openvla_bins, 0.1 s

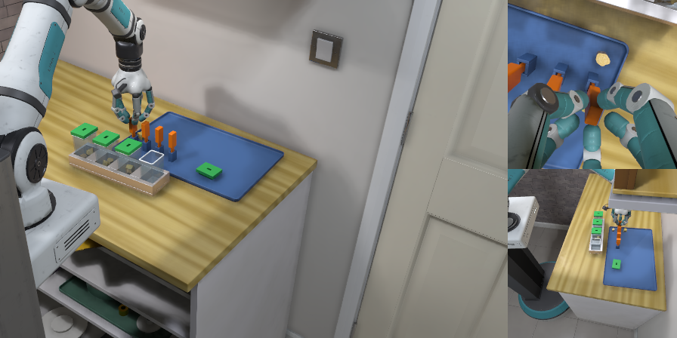R -339 -147 1591, -8 83 56, -41 -54 74, 24, tips 0 -20 147, 20 -6 147, 12 17 147, -12 16 147, -20 -6 147. Base. Camera 894, 8 -82 -56

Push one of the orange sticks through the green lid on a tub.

128 129 128 128 128 128 23 128 130 128 127 128 128 127 126 128 130 126 128 129 128 128 128 128 128
